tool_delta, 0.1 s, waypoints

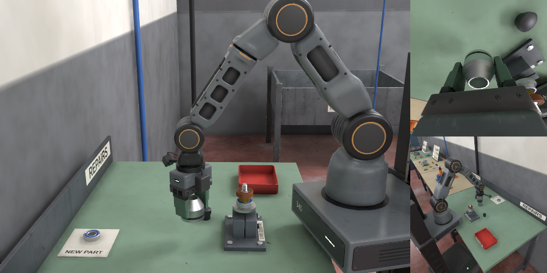R -40 512 1011, 1 100 0, 67 -1 75, 58. Base. Camera 603, 0 31 95, 100 1 0

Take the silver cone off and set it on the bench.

R506492556501501501490 B501500500
